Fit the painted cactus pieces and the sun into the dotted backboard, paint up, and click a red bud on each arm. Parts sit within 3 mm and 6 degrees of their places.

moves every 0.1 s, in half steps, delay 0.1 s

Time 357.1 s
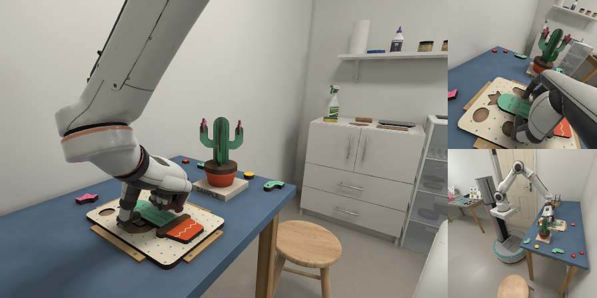C517 R461579378476594523560495580032t523530657i523602658m509563596r486559584l469557576e528446313

Rm500499507r500500505l500500504
R504494500t500501500m500499505r500500503l500500502
R504488500m500499503r500500503l500500502
R503480499l501500502
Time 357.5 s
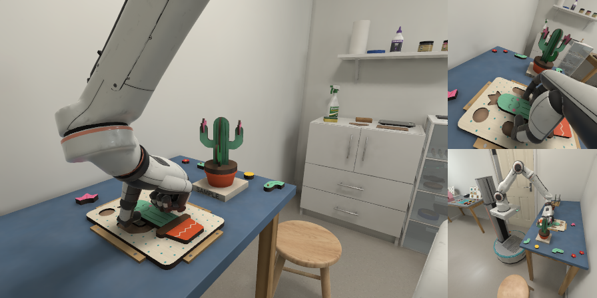C517 R461578378476594523560495580031t523530657i523602658m509562604r486558591l469556582e528445312

R503472497r500499502l501500502
R507468494
R515472483r500499502l500499501
R521480474
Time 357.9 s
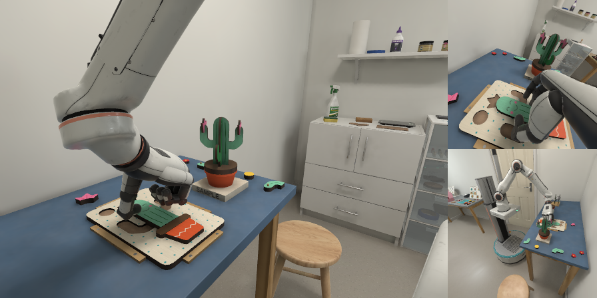C517 R462572377476594523560496580030t523531657i523602658m509562605r486558593l470556584e532442311

R516488483
Rl501500500
hold
hold
